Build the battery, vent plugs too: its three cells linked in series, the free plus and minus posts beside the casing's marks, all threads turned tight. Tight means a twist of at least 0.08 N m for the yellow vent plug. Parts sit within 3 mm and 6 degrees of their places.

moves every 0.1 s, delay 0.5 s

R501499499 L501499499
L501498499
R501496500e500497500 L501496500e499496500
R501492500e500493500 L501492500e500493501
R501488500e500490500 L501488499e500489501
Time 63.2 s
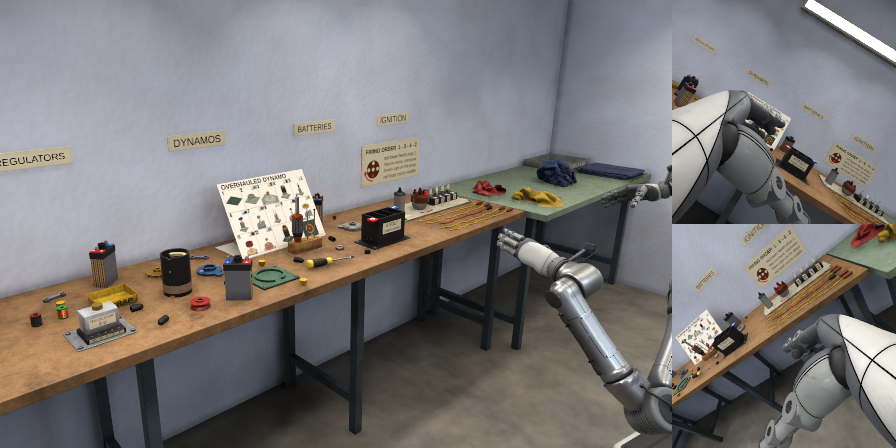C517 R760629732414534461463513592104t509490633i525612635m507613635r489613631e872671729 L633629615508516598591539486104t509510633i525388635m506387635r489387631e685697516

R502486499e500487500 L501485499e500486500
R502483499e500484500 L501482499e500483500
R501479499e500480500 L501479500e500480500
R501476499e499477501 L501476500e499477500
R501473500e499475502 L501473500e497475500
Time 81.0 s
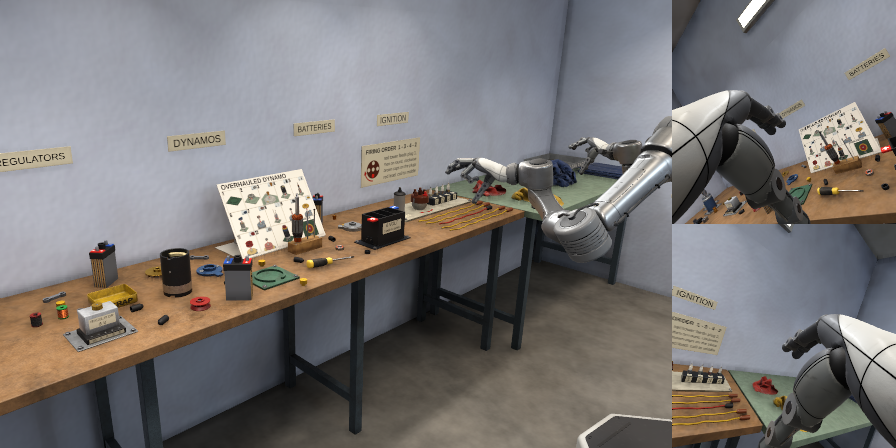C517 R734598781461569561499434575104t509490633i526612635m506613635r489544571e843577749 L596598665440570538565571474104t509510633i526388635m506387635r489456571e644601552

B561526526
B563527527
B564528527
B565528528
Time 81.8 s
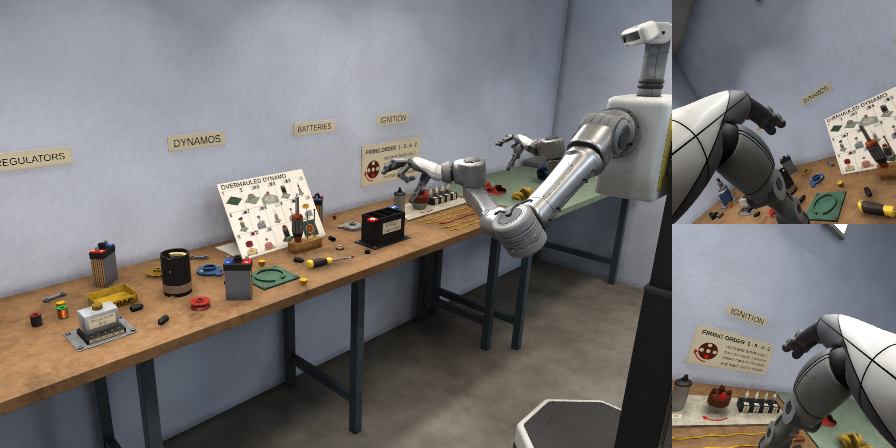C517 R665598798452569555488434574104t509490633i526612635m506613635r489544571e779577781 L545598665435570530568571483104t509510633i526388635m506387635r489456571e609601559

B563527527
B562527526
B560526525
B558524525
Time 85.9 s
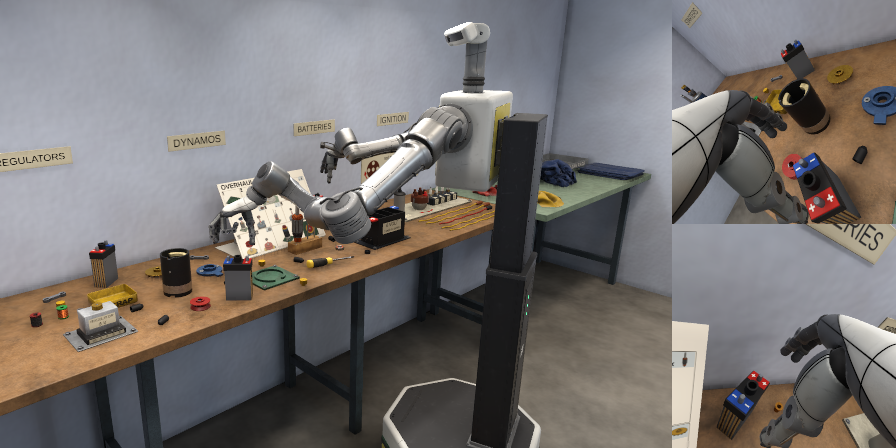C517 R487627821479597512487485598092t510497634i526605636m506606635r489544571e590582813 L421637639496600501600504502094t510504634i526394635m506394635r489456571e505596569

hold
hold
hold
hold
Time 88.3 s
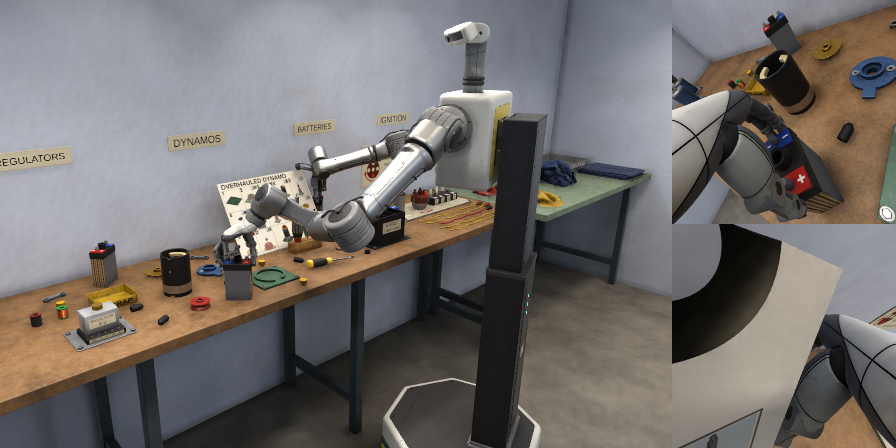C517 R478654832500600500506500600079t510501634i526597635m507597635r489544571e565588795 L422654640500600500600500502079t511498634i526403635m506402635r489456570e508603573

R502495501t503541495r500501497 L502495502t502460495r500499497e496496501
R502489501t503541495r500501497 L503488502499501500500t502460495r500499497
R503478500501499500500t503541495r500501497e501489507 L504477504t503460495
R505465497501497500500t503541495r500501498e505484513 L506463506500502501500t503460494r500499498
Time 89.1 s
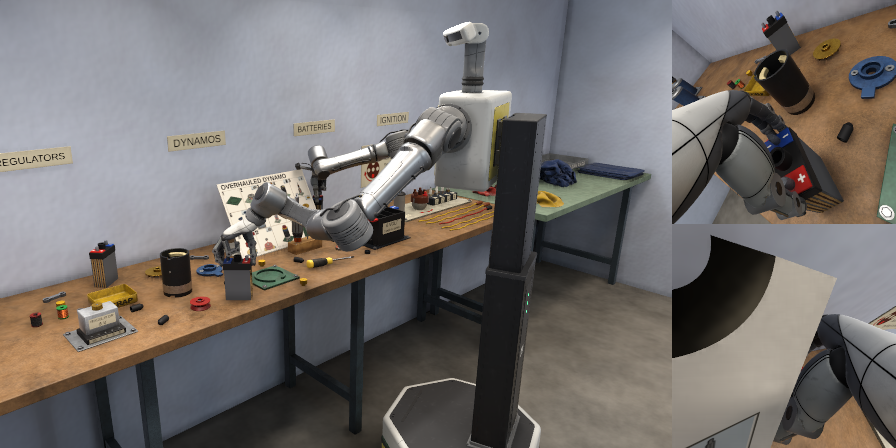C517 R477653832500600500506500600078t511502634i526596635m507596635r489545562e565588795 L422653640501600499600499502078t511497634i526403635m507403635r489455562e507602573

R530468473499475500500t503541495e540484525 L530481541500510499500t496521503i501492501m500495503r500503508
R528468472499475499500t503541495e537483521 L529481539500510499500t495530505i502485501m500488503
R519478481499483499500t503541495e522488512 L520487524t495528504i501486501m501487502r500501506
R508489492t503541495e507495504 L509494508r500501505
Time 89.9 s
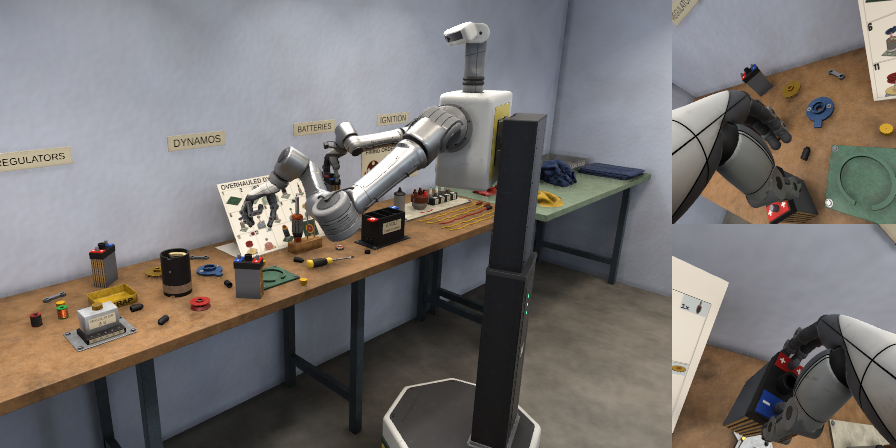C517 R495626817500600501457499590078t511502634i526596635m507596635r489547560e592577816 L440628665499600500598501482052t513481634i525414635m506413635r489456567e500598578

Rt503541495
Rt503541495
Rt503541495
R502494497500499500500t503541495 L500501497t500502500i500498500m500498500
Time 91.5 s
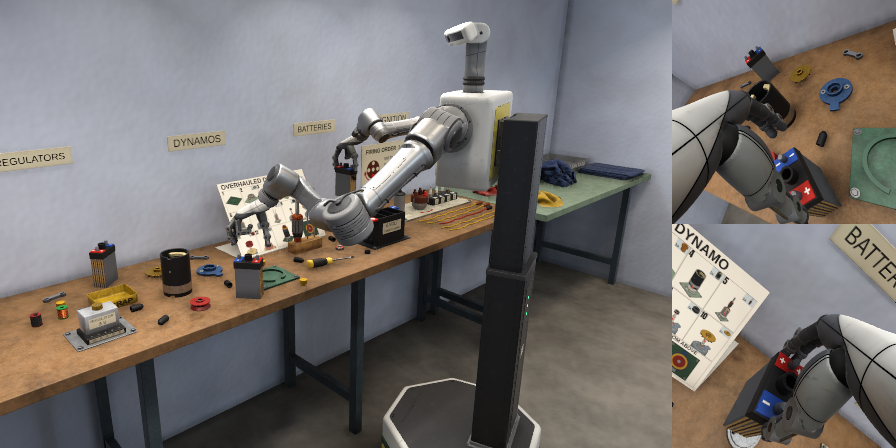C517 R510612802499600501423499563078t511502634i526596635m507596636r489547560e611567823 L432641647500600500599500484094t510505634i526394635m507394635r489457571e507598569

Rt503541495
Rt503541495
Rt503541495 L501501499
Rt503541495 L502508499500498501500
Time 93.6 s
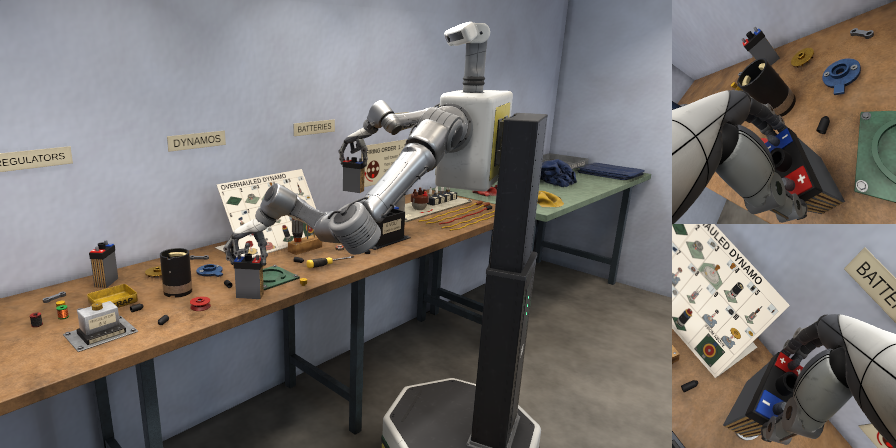C517 R517606796500600500412500547078t511502634i526596635m507596635r489547560e620559825 L430654643500600500599500487080t511498634i526403636m507403635r489457570e511603569

Rt503541495 L501482500t502461496r500499497e494491498
Rt503541495 L503470503t502461496r500499497e491487498
Rt503541495 L507459509501502501500t502460495r500499498
Rt503541495 L514459520500504501500t502460495r500499499
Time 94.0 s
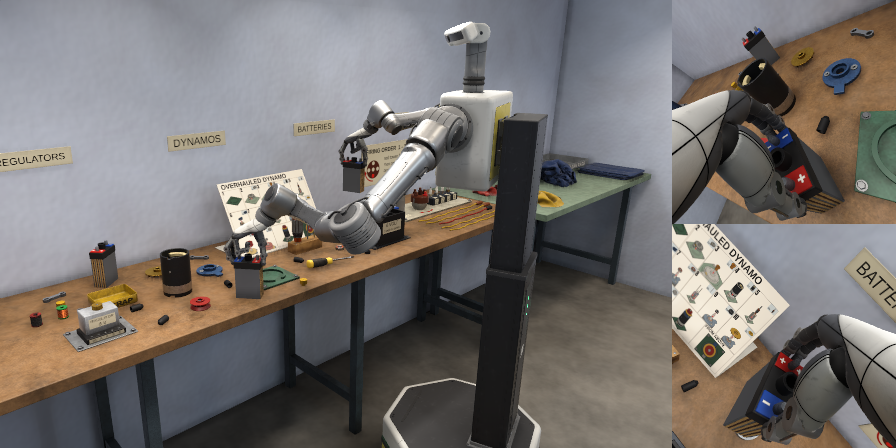C517 R517606796500600500412500547078t511502634i526596635m507596635r489547560e620559825 L430654643500600500599500487078t511497634i526403636m507403635r489457566e511603569

Rt503541495 L521464530500506500500t502460495r500498499
Rt503541495 L525469537500506500500t502460495
Rt503541495 L526470539500507500500t502461495
Rt502541495 L526471539500507500500t502461495m500520497
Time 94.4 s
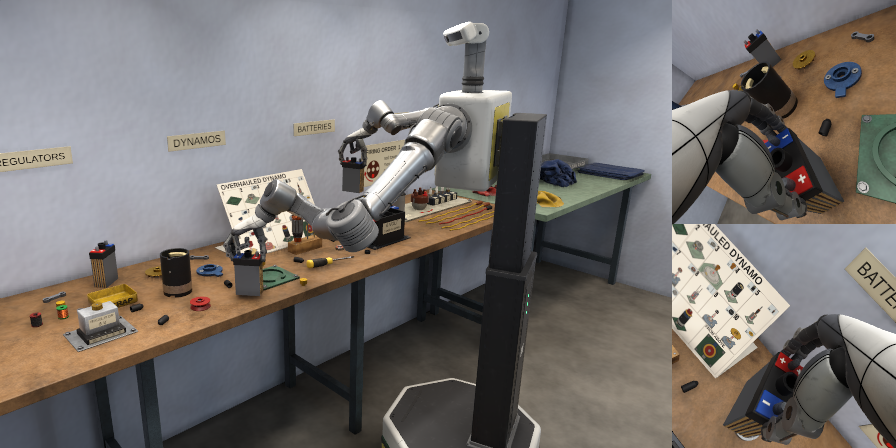C517 R516606796500600500412500547078t511502634i526596635m507596635r489547560e620559825 L430649644500600500599500487078t511497634i525404636m507403635r489456562e510601568

Rt502541495 L526471538500507499500t502461495
Rt502541495 L526471538500507499500t502460496e480498528
Rt502541495 L527471539500507500500t502461496e480497530
Rt502541495 L526471539500507500500t502460496e480498534
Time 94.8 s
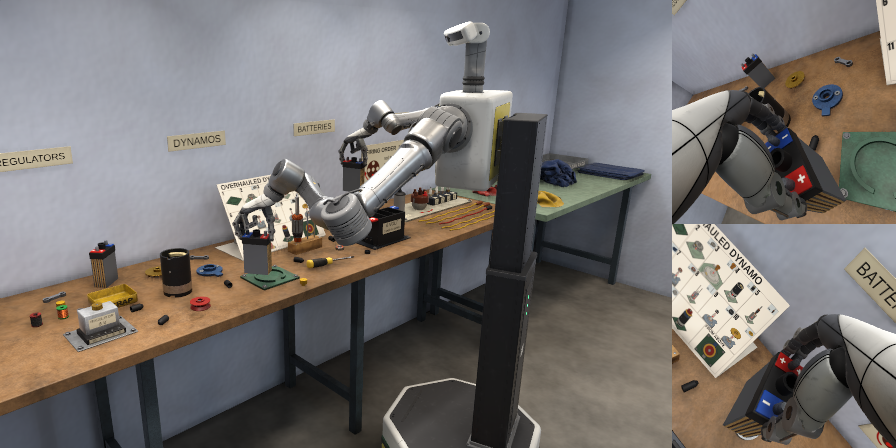C517 R516606796500600500412500547078t511502634i526596635m507596635r489547560e620559825 L437635655499600500598501480078t511497634i525403636m507403635r489454560e505598571

Rt502541495 L526471538500507500500t502460496e481498535
Rt502541495 L526471538500507500500t502460495e481496537
Rt502541495 L526472537500507500500t501460495e483495537
Rt502540495 L523474533500507499500t501460495e485495536
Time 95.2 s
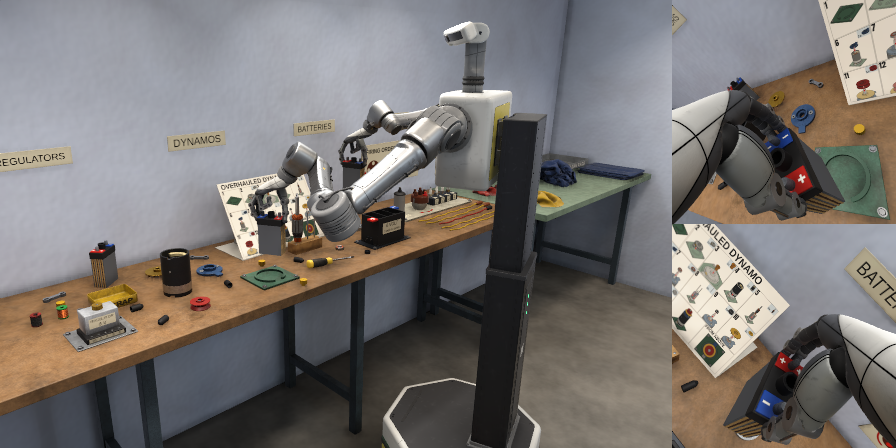C517 R516606796500600500412500547078t511502634i526596635m507596635r489547560e620559825 L447625671500600500596500471078t511497634i526403636m507403635r489453560e498598581

Rt502540495 L520477528501505499500t501460495e488495531
Rt502541495 L515482520501504500500t501460495e491495524
Rt502541495 L510487513t501460495e494496517
Rt502540495 L506492505500501500500t501460495e497498509
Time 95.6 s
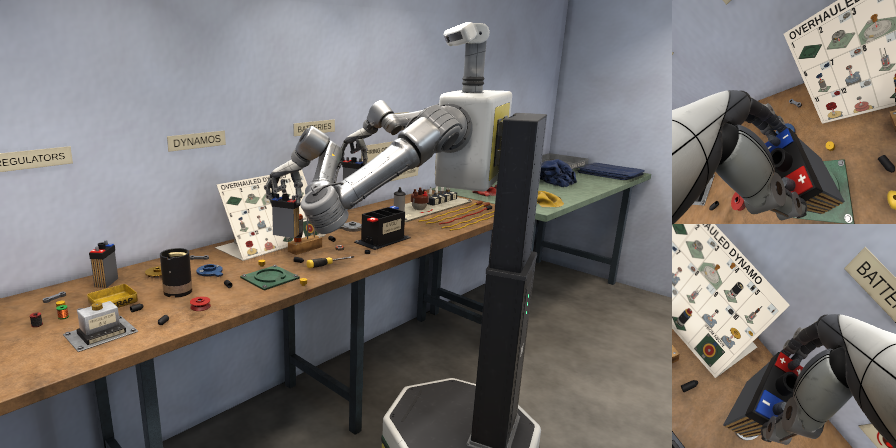C517 R516606796500600500412500547078t511502634i526596635m507596635r489547560e620559825 L458615687499600500592501462078t511497634i526404636m507403635r489453560e491598595

Rt502540495 Lt501460495e498498503
Rt502541495 Lt501460495
Rt502540495 Lt501460495
Rt502540495 Lt501460495
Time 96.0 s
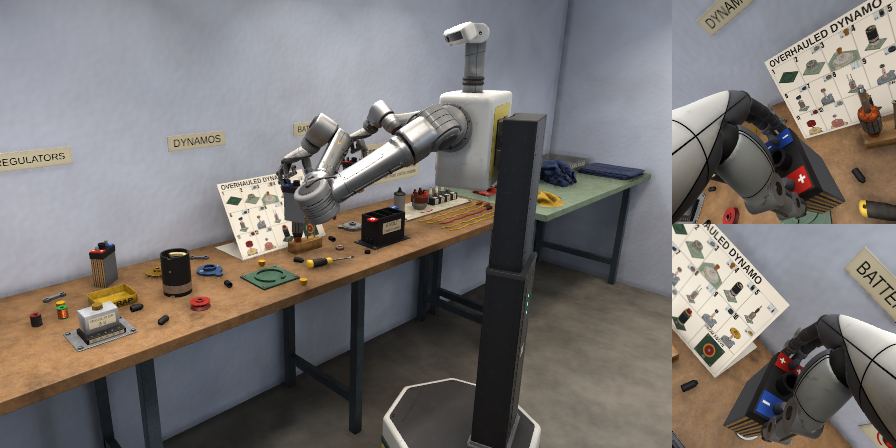C517 R517606797500600500412500547078t511502634i526596635m507596635r489547560e620559825 L465607700500600500589501454078t511497634i526403636m507403635r489453560e486596608

Rt502540495 Lt501460495
Rt502540495 Lt501460495
Rt502540495 Lt501460495
Rt502540495 L501495497t501460495
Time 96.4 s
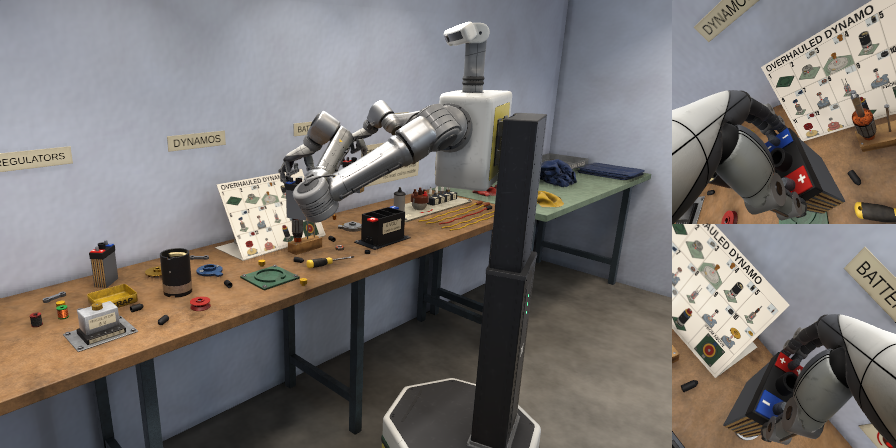C517 R517606796500600500412500547078t511502634i526596635m507596635r489547560e620559825 L467606702500600500589500454078t511497634i526403636m507403635r489453560e486595610

Rt502540495 Lt501460495
Rt502540495 Lt501460495
Rt502540495 Lt501460495
Rt502540495 L502496499t501460495 B497499494
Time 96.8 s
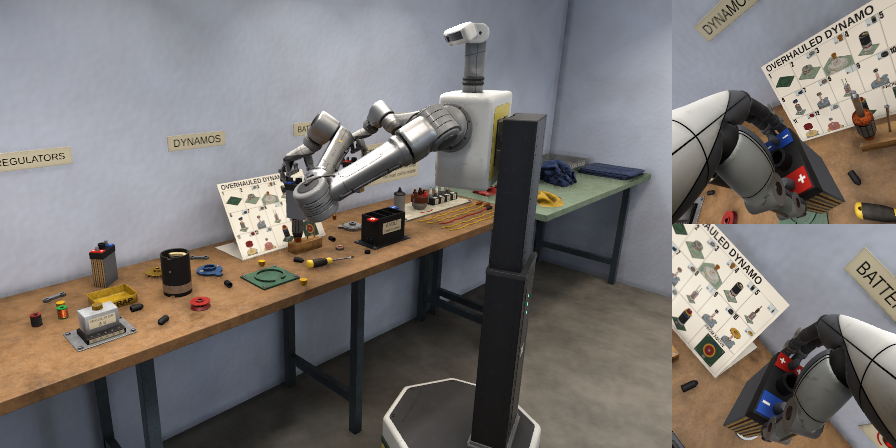C517 R516606796500600500412500547078t511502634i526596635m507596635r489547560e620559825 L467606702500600500589500454078t511497634i526403636m507403635r489453560e486595610

Rt502540495 Lt501460495 B490497480
Rt502540495i499480499 Lt501460495 B482495462
Rt502540495 Lt501460495 B474493447
Rt502540495 Lt501460495 B469491437
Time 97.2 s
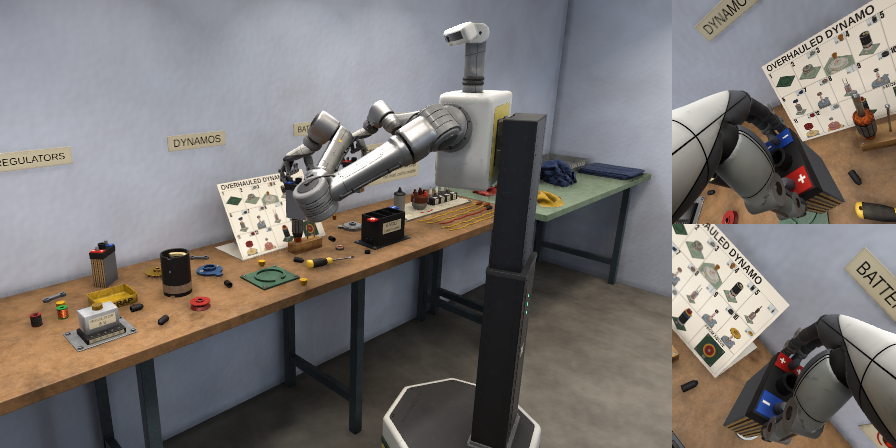C517 R516606796500600500412500547078t511502634i526596635m507596635r489547560e620559825 L466606701500600500589500454078t511497634i526403636m507403635r489453560e486595609

Rt502540495 Lt501460495 B466490432
Rt502540495 Lt501460495 B467491433
Rt502540495 Lt501460495 B470492439
Rt502540495 Lt501460495 B477494452
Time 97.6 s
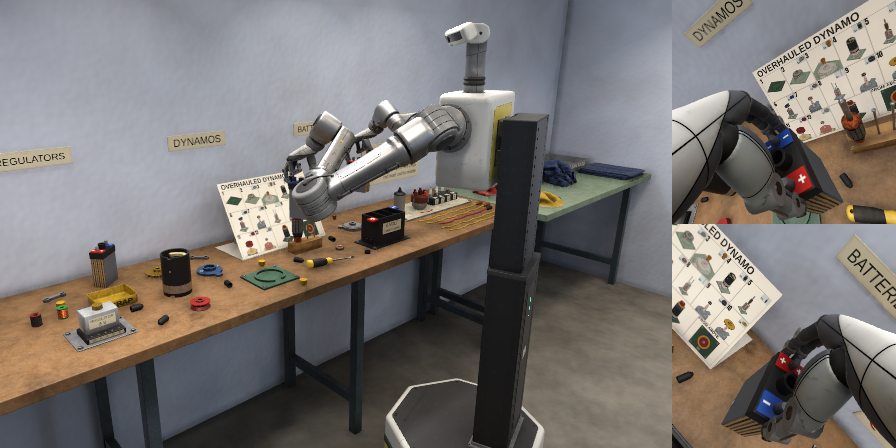C517 R526606800500600500414500552078t511503634i526596635m507597636r489547560e632559824 L471607708500600500586500449078t511497634i526403636m507403635r489453560e486595616

Rt502540495 Lt501460495 B485496467
Rt502540495 Lt501460495 B493498485
Rt502540495 Lt501460495i499519499
Rt502540495 Lt501460495
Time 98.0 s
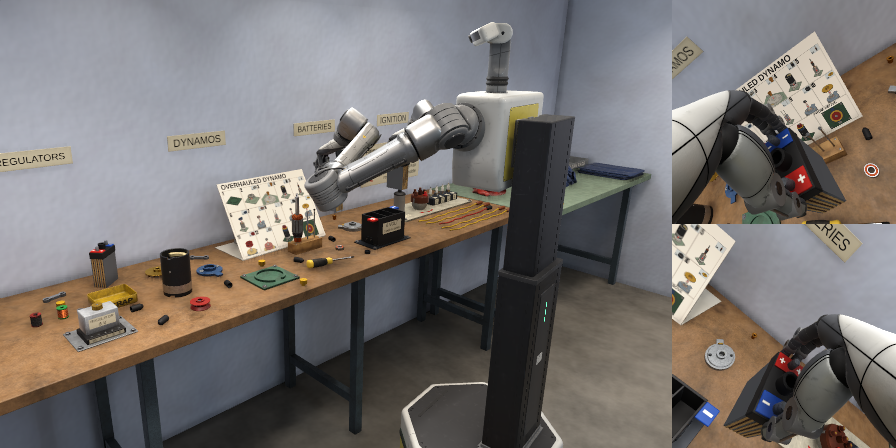C517 R569606812499600500426499567078t511502634i526596635m507596636r489547560e675559814 L497606732499600500575501434078t511497634i526403636m507403635r489453560e493595637

Rt501540495 Lt501460495
R503494497500500500500t501540495 Lt501460495
R504494497t501540495 Lt501460495
Rt501540495 Lt501460495
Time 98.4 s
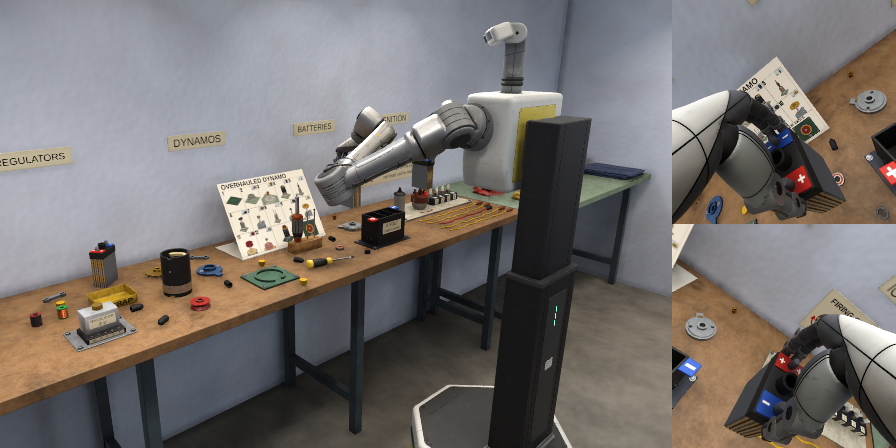C517 R590606813500600500433499574078t511502634i526596635m507596636r489547560e696559806 L511606741500600500568501426078t511497634i526403636m507403635r489453560e497595648

Rt501540495 Lt501460495
Rt501540495 Lt501460495
Rt501540495 Lt501460495
Rt501540495 Lt501460495
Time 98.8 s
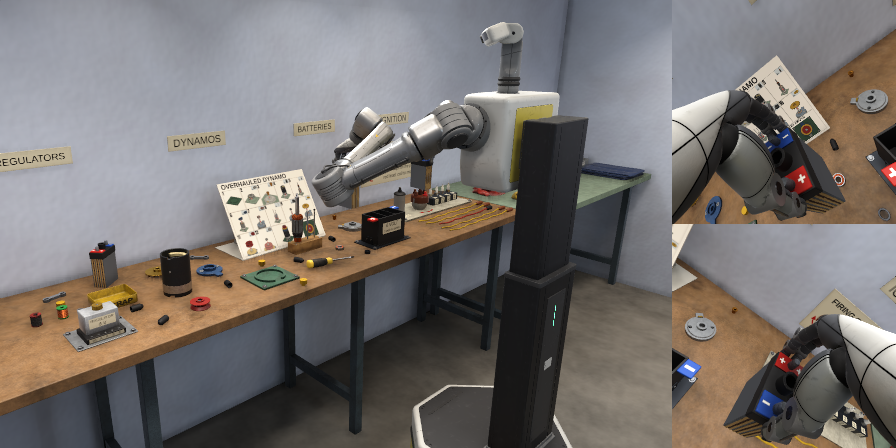C517 R589606814500600500433500574078t511502634i526596635m507596636r489547560e696559806 L510606742500600500568500426078t511497634i526404636m507403635r489453560e497595648

Rt501540495 L505497501t501460495
Rt501540495 L511500508t501460495
Rt501540495 L519504517t502460495
Rt501540495 L527507526t502460495
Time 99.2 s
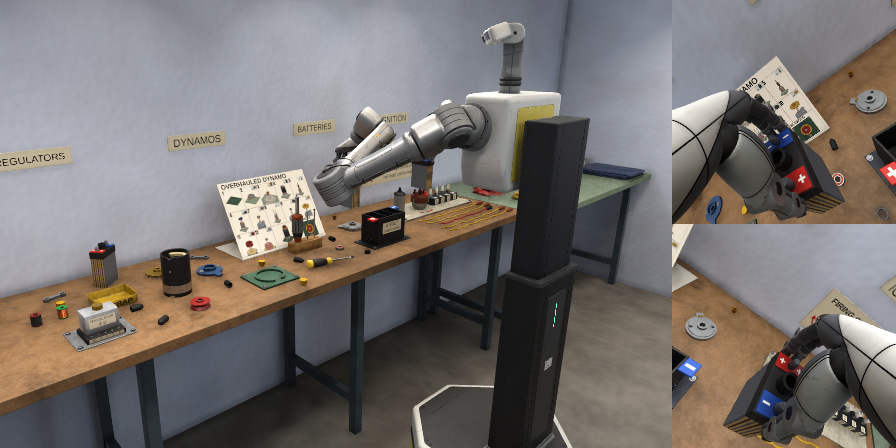C517 R590606814500600500433500574078t511502634i526596635m507596636r489547560e696559806 L510606741500600500568500426078t511497634i526404636m507403635r489453560e497595648

Rt501540495 L532509532t502460495
Rt501540495 L535511534t502460495
Rt501540495 L535511533t502460495
Rt501540495 L533510531t502460495e520504535
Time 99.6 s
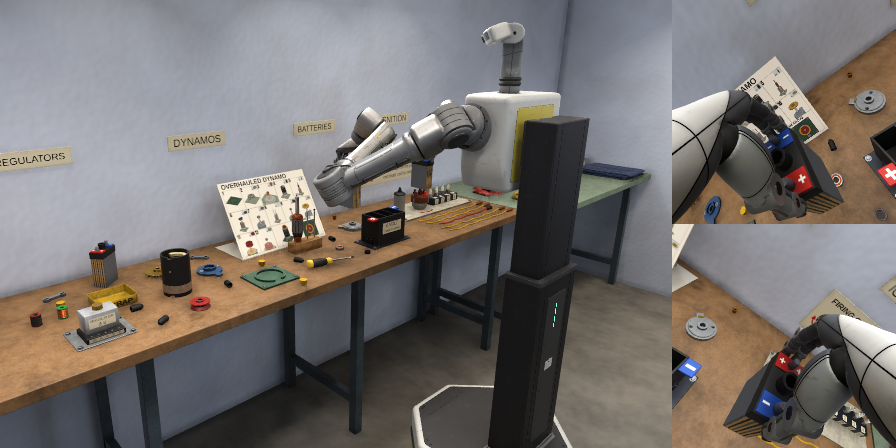C517 R589606814500600500433500574078t511502634i526596635m507596636r489547560e696559806 L512607743500600500568500426078t511497634i526404636m507403635r489453560e498596650

Rt501540495 L528507525t502460495e517501529
Rt501540495 L521504518t502460495e513500522
Rt501540495 L512501510t502460495m499520496e508500514
Rt501540495 L505498503t502460495e503499507
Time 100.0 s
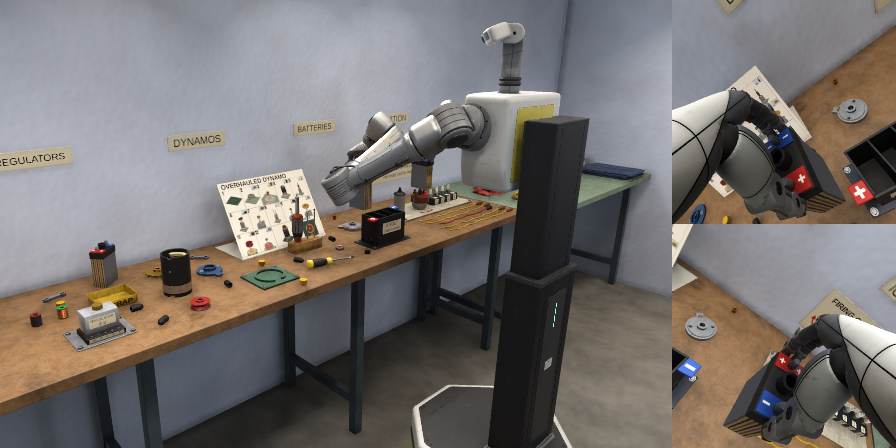C517 R589606814500600500433500574078t511502634i526596635m507596636r489547560e696559806 L524612756500600500568500426078t511497634i526403636m507403635r489453560e505599665

Rt501540495 L501496499500500500500t502460495e501499503
Rt501540495 Lt502460495e500498502
Rt501540495 Lt502460495
Rt501540495 L502499497t502460495
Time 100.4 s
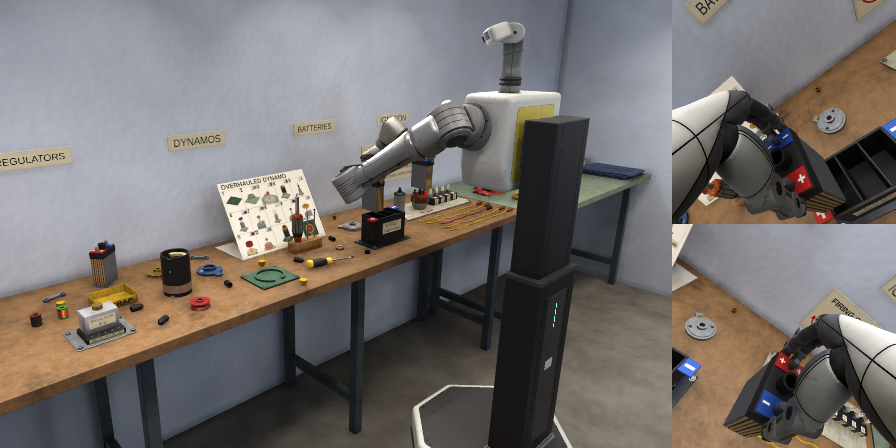C517 R590606814500600500433500574078t511502634i526596635m507596636r489547560e696559806 L536617768500600500568500426078t511497634i526403636m507403635r489453560e512601677

Rt501540495 L504505497t502460495
Rt501540495 L504509497t502460495
Rt501540495 L502508497t502460495
Rt501540495 L501506498t502460495
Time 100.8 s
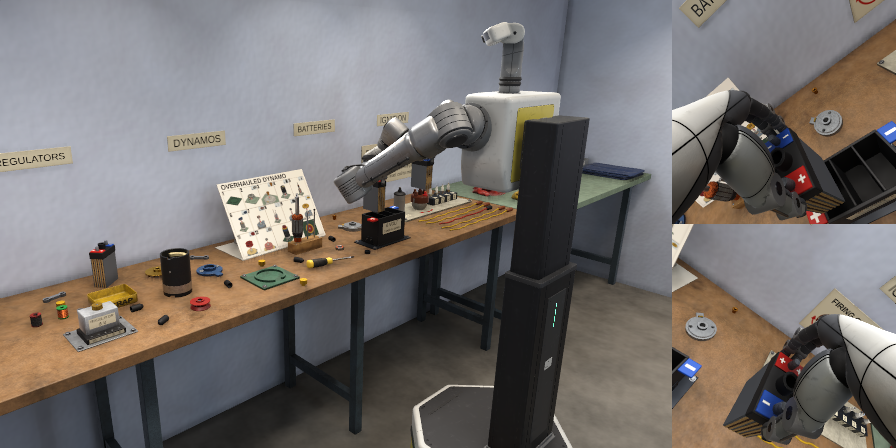C517 R589606814500600500433500574078t511502634i526596635m507596636r489547560e696559806 L537618770500600500568500426078t511497634i526403636m507403635r489453560e513601679

Rt501540495 L500505498t502460495
Rt501540495 L500503498t502460495
Rt501540495 Lt502460495
Rt501540495 Lt502460495
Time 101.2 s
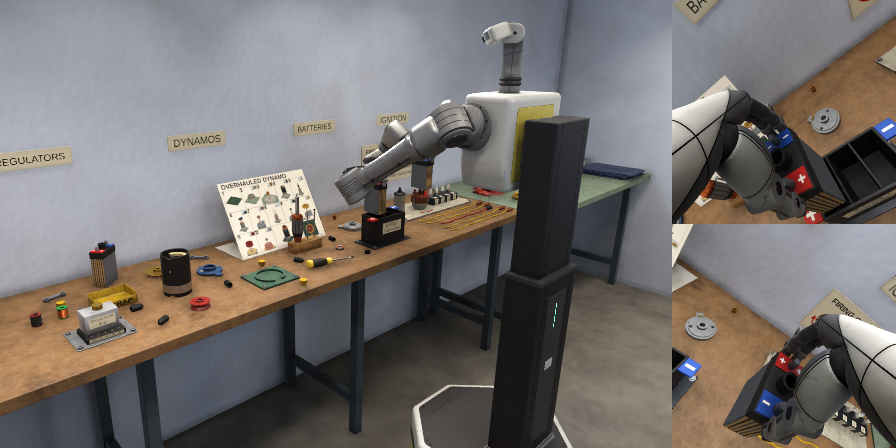C517 R590606814500600500433500574078t511502634i526596635m507596636r489547560e696559806 L538621769500600500568500426078t511497634i526404636m507403635r489453560e514603678

Rt501540495 Lt502460495
Rt501540495 Lt503460495
Rt501540495 L500501497t503460495
Rt501540495 L501511497t503460495e500504496
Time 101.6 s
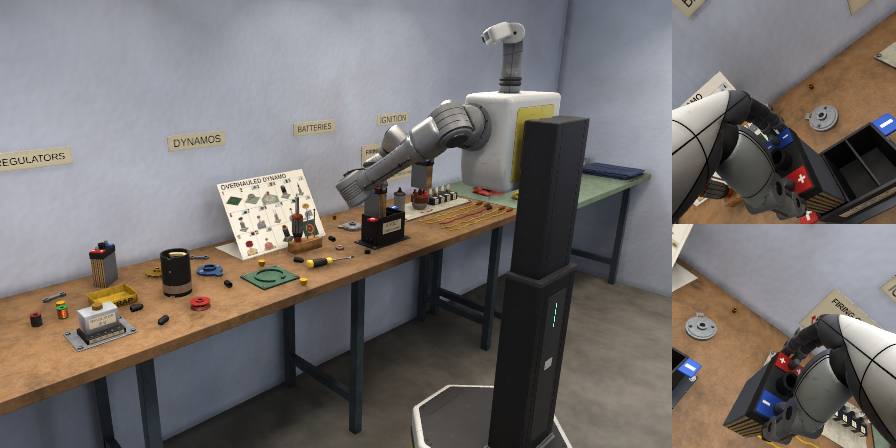C517 R590606814500600500433500574078t511502634i526596635m507596636r489547560e696559806 L538625770500600500568500426078t511497634i526404636m507403635r489453560e515605677

Rt501540495 L501522498t503460495e502508493
Rt501540495 L500530498t503460495e504511491
Rt501540495 L500532498t503460495e505512490
Rt501540495 L501530497t503460495i498520499e505511491
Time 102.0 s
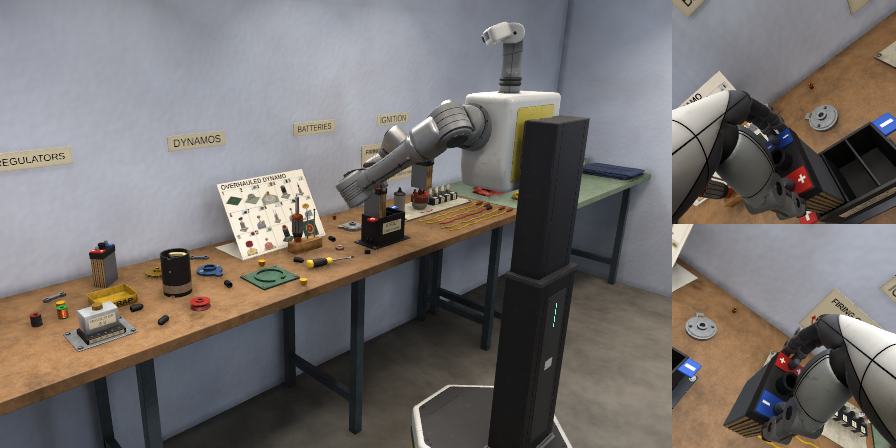C517 R590606814500600500433500574078t511502634i526596635m507596636r489547560e696559806 L538625770500600500568500426078t511497634i526404636m507403635r489453560e515605677

Rt501540495 L501523498501500499500t503460495e505508494
Rt501540495 L500517498t503460495e504506496
Rt501540495 L500514498t501480500i499510500m499510499e503503498
Rt501540495 L501511498t500499500i501500500m500501500e502502499
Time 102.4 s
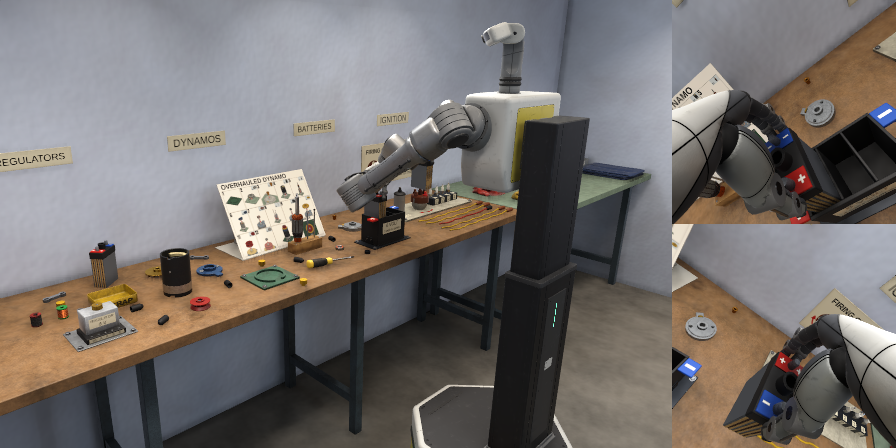C517 R590606814500600500433500574078t511502634i526596635m507596636r489547560e696559806 L538635770500600500568500426078t511497634i526403636m507403635r489453560e516608674

Rt501540495 L501506498t500501500i500499500m500499500
Rt501540495
Rt501540495 Lt500499500i500499500m500499500
Rt501540495 Lt500500501i500499500m500499500
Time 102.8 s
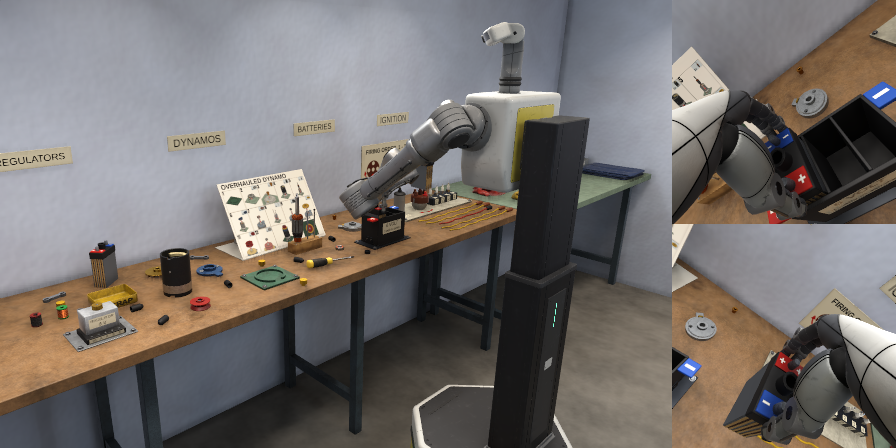C517 R590606814500600500433500574078t511502634i526596635m507596636r489547560e696559806 L538647770501600500568500426078t511497634i526404636m507403635r489453560e518612670

Rt501540495 Lt499504500i500495500m500495500
Rt501540495 Lt499508500i500491500m500491500r500502505
Rt501540495 Lt499506499r500503507
Rt501540495 Lt500501500i499497500r500503507
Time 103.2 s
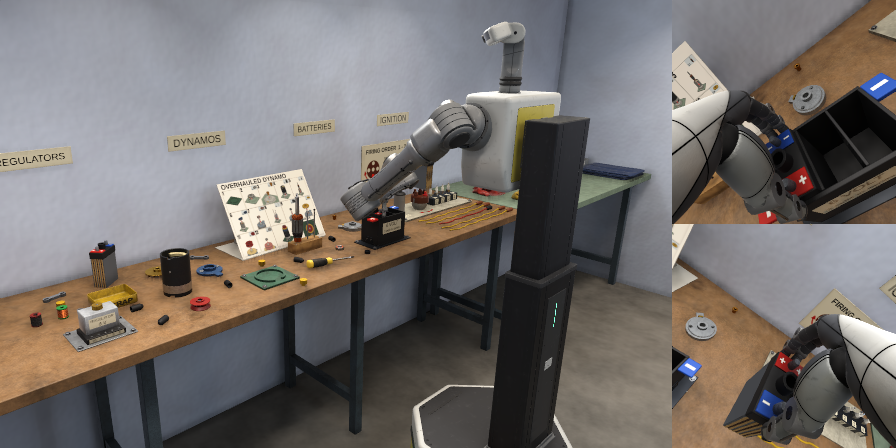C517 R590606814500600500433500574078t511502634i526596635m507596636r489547560e696559806 L538651770500600501568500426082t510500634i526402635m507402635r489453560e519613670

R496495494t501540495 L500495497r500501505
R489495489t501540495 L500488498r500500504
R480495481t501540495 L498479496501500501500t500499500
R472496474t501540495 L494471493502501502500t500494501i500503501m500503500r500500501
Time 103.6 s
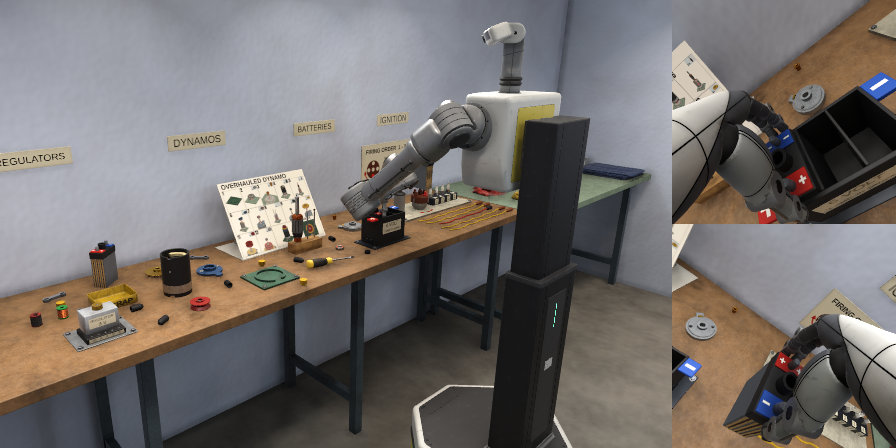C517 R590606814500600500433500574078t511502634i526596635m507596636r489547560e696559806 L538651770501600500568500426093t510505634i526396636m507396636r489454562e519613670

R465496469t501540495 L487471484504504505500t500500499i500501500m500501500
R461495466t501540495 L476476473507508508500t500497500i500501500m500502500e474489467
R460494464t501540495 L468484464509510511500t500490501i500505500m500506500r500499498e469488450
R459494463t501540495 L465487460510512513500t500501500i500500499m499500500r500500501e471487440
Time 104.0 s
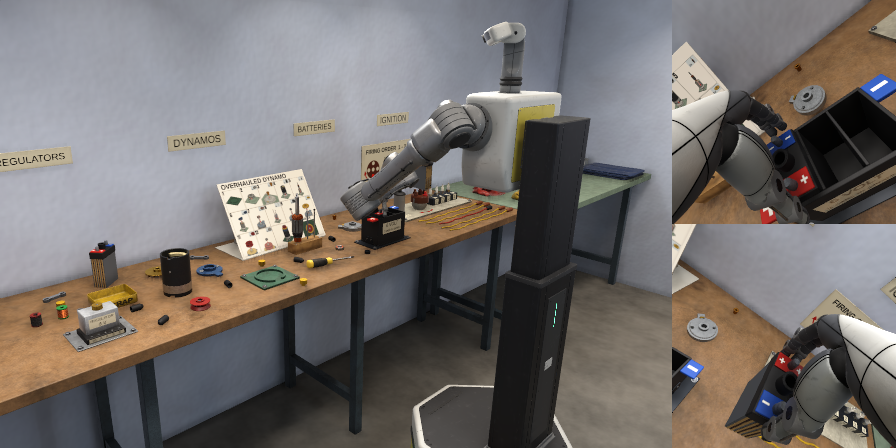C517 R588606812500600500433500574078t511502634i526596635m507596636r489547560e694560806 L538649769501600500568500426097t509506634i526393636m507392635r489457570e518613670

R460495464t501540495 L465488460510512514500m500498500r500500501e476486436
R460497465t501540495 L465488460510511514500e480483434
R462500467t501540495 L465488460509511515500i500499500e484479433
R465503468t501540495 L464489461508511515500e489477434
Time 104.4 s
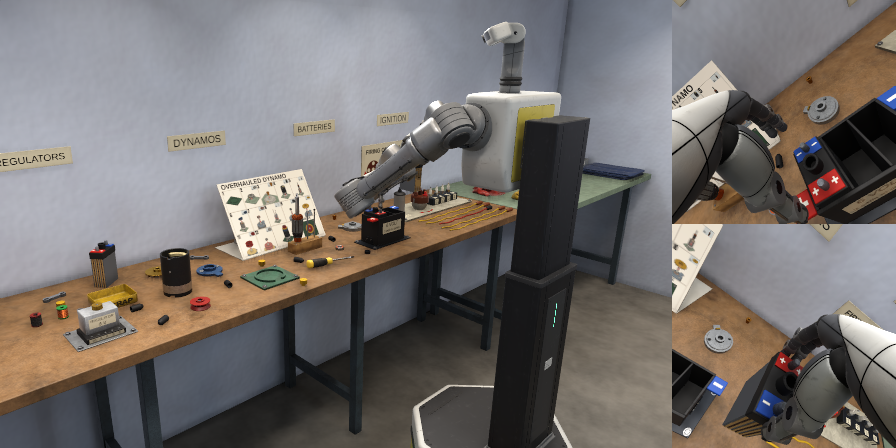C517 R574606801500600500433500574078t511502634i526596635m507596636r489547560e676566809 L533638764494600506563509423093t510503634i525394636m507394635r489457571e512610663

R475508476t501540495 L463489461508511516500e494475435
R488514487t501540495 L464489461508510516500e499475437
R498513497t501540495 L467490463507510516500e504476443
Rt501540495 L471491467506509515500e508481451
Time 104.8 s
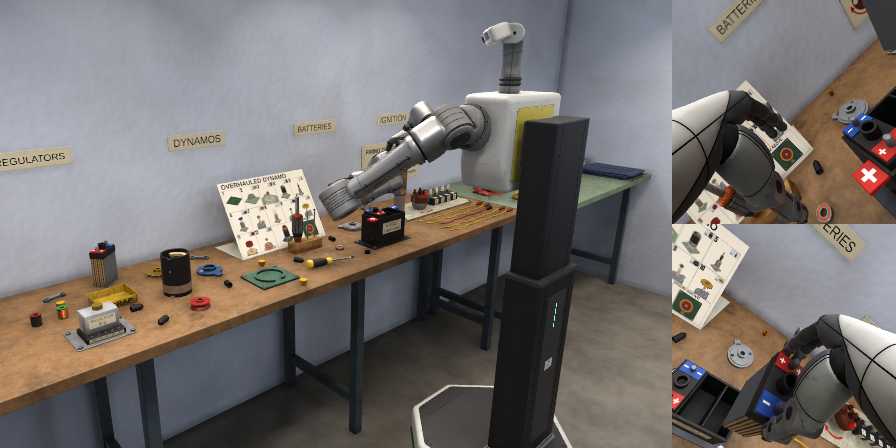C517 R557606787500600500433500574078t511502634i526596635m507596636r489547560e654571807 L517633749477595523546531417093t510503634i526395635m507394635r489457571e501604637

Rt501540495 L476493473504507513500e509486462
R502496500t501540495 L482495479503505510500e509492474
Rt501540495 L489497487502503506500e506497485
Rt501540495 L495499494e503501495
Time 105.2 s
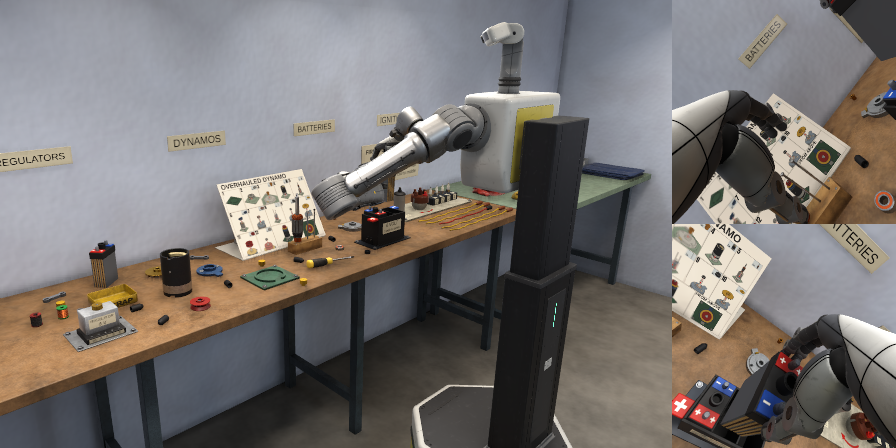C517 R546611777500600500433500574078t511502634i526596635m507596636r489547560e640575803 L501628734461584538524549416094t510504634i526394635m507394635r489456571e498593610

Rt501540495 Le500502500
Rt501540495
Rt501540495
R502495499t501540495
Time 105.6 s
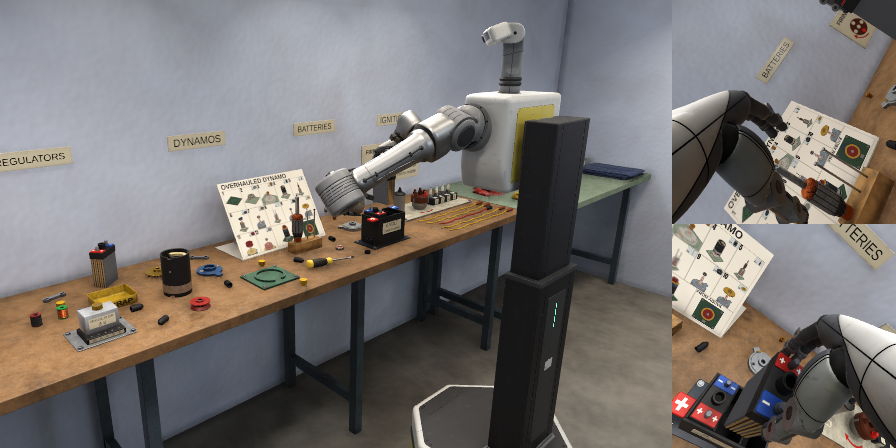C517 R546613777500600500433500574078t511502634i526596635m507596636r489547560e640576803 L490624723451573547506557418094t510504634i526394635m507394635r489456571e502587593

Rt501540495 L502499499
R502495499t501540495 L503499500
Rt501540495
R503495500t501540495
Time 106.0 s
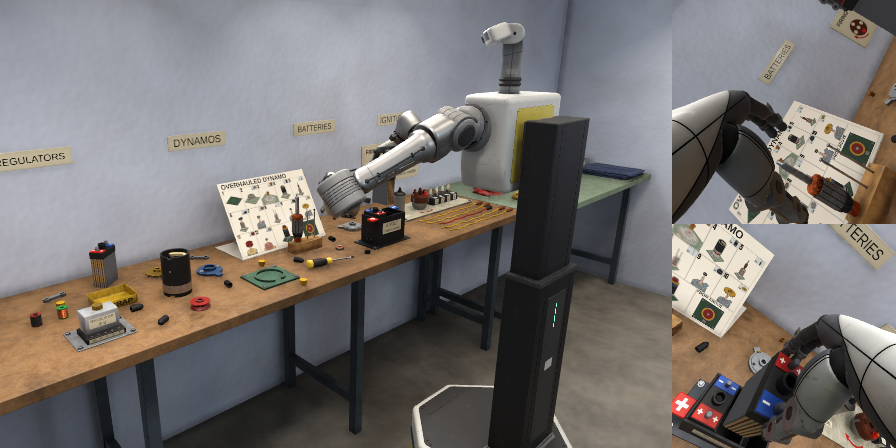C517 R546613777500600500433500574078t511502634i526596635m507596636r489547560e640577803 L488624722450572548504557418094t510504634i526394635m507394635r489456571e503587591

Rt501540495 L502498500
Rt501540495
R502498499t501540495
R503508500500499500500t501540495
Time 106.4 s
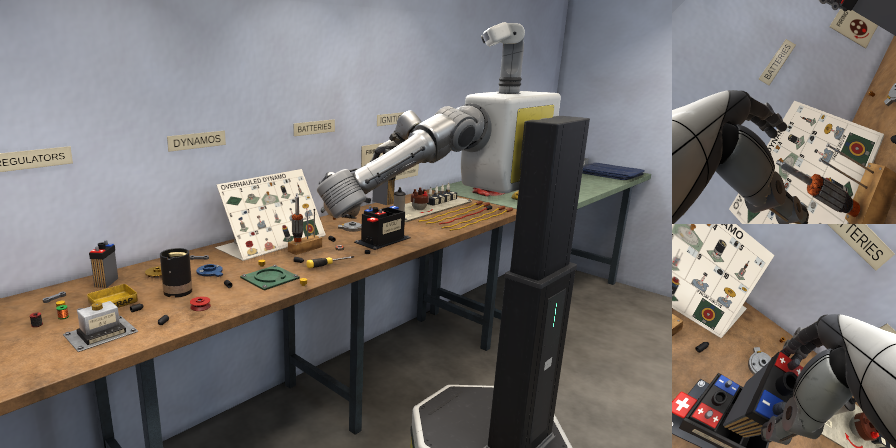C517 R546613777500600500433500574078t511502634i526596635m507596636r489547560e640576803 L489624722450572548504557418094t510504634i526394635m507394635r489456571e503587591

R504518502t501540495
R503521502t501540495e506510498
R503518501t501540495e504510497
R502513499t501540495e502506498
